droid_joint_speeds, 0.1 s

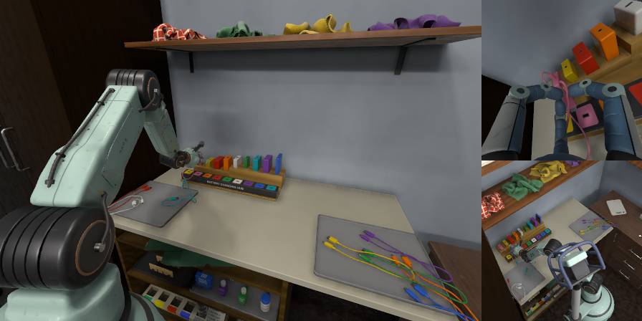R joints -21 48 96 22 -38 146, 717 218 126, 92 11 -37, -31 -37 -87, 10, tips 0 -7 132, 15 9 132, -14 6 131. Torso joints 309. Base. Camera -144 -360 551, 85 35 -40, 38 -93 0

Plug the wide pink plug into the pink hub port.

[0.05, 0.11, -0.06, -0.16, 0.05, 0.20, 1.00, 0.000, 0.000, 0.000, 0.000, 0.000, 0.000, 0.000, 0.000, 0.000, 0.000, 0.000, 0.000, 0.00]
